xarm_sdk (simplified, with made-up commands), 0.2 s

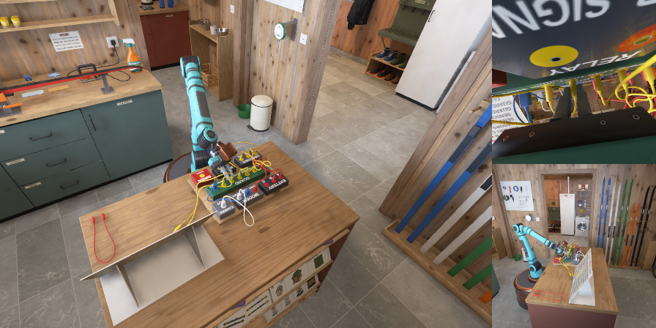R 562 102 77, 79 38 -48, -43 90 1, 12. Base. Camera 1442 -65 979, -71 20 -67, 23 97 4
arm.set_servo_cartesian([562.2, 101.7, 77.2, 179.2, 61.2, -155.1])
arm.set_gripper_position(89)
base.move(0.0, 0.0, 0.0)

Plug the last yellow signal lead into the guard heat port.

arm.set_servo_cartesian([562.8, 101.6, 77.2, 179.3, 61.3, -155.1])
arm.set_gripper_position(0)
base.move(0.1, 0.1, 0.0)
